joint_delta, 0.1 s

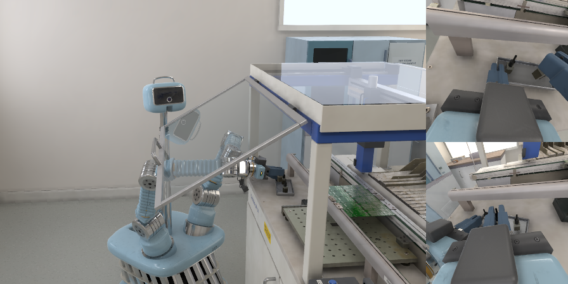R joints 3 20 33 79 34 33 -63, 601 28 910, 51 84 -19, 86 -52 0, 10. L joints -21 22 32 88 -89 91 89, 556 98 856, 75 51 -41, 56 -83 -1, 4. Torso joints 158. Camera 1428 -1399 1506, -61 74 -28, 77 63 0

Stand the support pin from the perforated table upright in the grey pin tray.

R502503503505503494493498 L500500500500500500500501
